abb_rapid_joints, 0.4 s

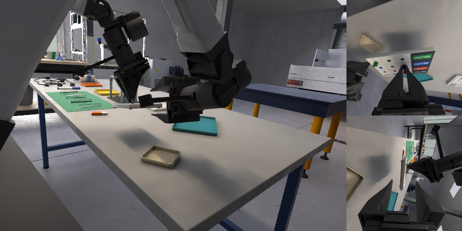R joints -6 29 109 18 19 27, 442 -169 133, 23 93 -30, 10 28 95, 59. L joints 39 40 67 44 90 25, 456 -46 119, 38 -31 -87, 28 94 -21, 9. Camera 84 -553 241, 73 64 -26, 68 -73 9
T_ROB_R: MoveAbsJ [-5.7,29.0,108.7,17.9,19.0,27.4], vmax, fine, tool0;
T_ROB_R: g_MoveTo 59.0;
T_ROB_L: MoveAbsJ [38.9,39.8,66.5,44.4,89.6,25.3], vmax, fine, tool0;
T_ROB_L: g_MoveTo 8.8;

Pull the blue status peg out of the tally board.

T_ROB_R: MoveAbsJ [-2.4,28.9,114.5,1.2,18.9,38.0], vmax, fine, tool0;
T_ROB_L: MoveAbsJ [38.3,38.9,67.2,44.2,87.0,24.8], vmax, fine, tool0;
T_ROB_L: g_MoveTo 4.2;
